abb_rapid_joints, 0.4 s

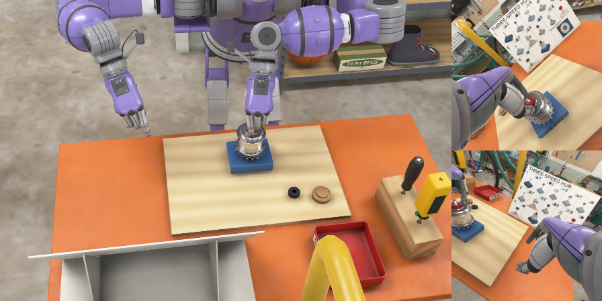R joints 142 87 -91 113 99 -67 22, 474 -322 157, -4 26 -97, 99 17 0, 34, tips 15 13 125, 15 81 126, 6 44 74, -10 40 66. L joints 144 18 -94 110 73 -81 85, 494 -60 142, 0 0 -100, -98 17 0, 11, tips 15 -28 124, 15 -64 126, 7 -45 64, -10 -42 58. Torso joints 328. Camera 1424 -242 1119, -66 8 -75, 10 99 2
T_ROB_R: MoveAbsJ [141.9,87.3,-90.5,113.2,99.4,-66.9,22.2], vmax, fine, tool0;
T_ROB_R: g_MoveTo 33.8;
T_ROB_R: Set_thumb [14.8,13.4,124.6];
T_ROB_R: Set_index [14.9,80.5,125.8];
T_ROB_R: Set_middle [6.0,43.7,74.4];
T_ROB_R: Set_ring [-9.8,40.5,65.8];
T_ROB_L: MoveAbsJ [144.0,17.9,-94.3,110.0,72.7,-80.6,85.2], vmax, fine, tool0;
T_ROB_L: g_MoveTo 11.5;
T_ROB_L: Set_thumb [14.9,-28.1,124.3];
T_ROB_L: Set_index [15.1,-64.5,125.8];
T_ROB_L: Set_middle [6.7,-44.7,64.0];
T_ROB_L: Set_ring [-10.1,-42.1,57.5];
Set_torso [328.5];

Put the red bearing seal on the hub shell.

T_ROB_R: g_MoveTo 34.3;
T_ROB_R: Set_thumb [14.9,13.6,124.6];
T_ROB_R: Set_index [14.9,80.7,125.8];
T_ROB_R: Set_middle [6.0,43.7,74.5];
T_ROB_R: Set_ring [-9.8,40.3,65.7];
T_ROB_L: g_MoveTo 18.8;
T_ROB_L: Set_thumb [14.8,-22.6,124.4];
T_ROB_L: Set_index [15.0,-70.8,125.8];
T_ROB_L: Set_middle [6.7,-44.7,66.0];
T_ROB_L: Set_ring [-10.0,-41.7,57.8];
